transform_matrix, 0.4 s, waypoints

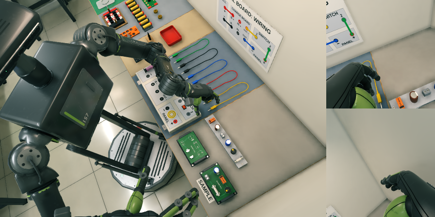R 465 -174 1278, 20 90 -39, 98 -16 13, 96, tips 15 -12 123, 21 106 124, 4 106 125, -13 107 122, -28 104 102. L 468 175 916, 25 -23 -94, -70 -71 -1, 56, tips 15 2 124, 16 -95 125, 6 -43 75, -10 -40 67, -21 -39 60. Camera 558 -192 1749, -30 34 -89, 94 29 -20
right matrix: -0.058 0.978 0.199 0.465 0.406 -0.159 0.900 -0.174 0.912 0.133 -0.388 1.278; gripper: 0.096; thumb: 0.015 -0.012 0.123; index: 0.021 0.106 0.124; middle: 0.004 0.106 0.125; ring: -0.013 0.107 0.122; little: -0.028 0.104 0.102
left matrix: 0.670 -0.699 0.249 0.468 -0.659 -0.715 -0.234 0.175 0.341 -0.007 -0.940 0.916; gripper: 0.056; thumb: 0.015 0.002 0.124; index: 0.016 -0.095 0.125; middle: 0.006 -0.043 0.075; ring: -0.010 -0.040 0.067; little: -0.021 -0.039 0.060

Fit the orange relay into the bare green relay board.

left matrix: 0.667 -0.706 0.239 0.476 -0.663 -0.709 -0.241 0.166 0.339 0.003 -0.941 0.887; gripper: 0.042; thumb: 0.015 -0.008 0.124; index: 0.016 -0.087 0.125; ring: -0.010 -0.040 0.066
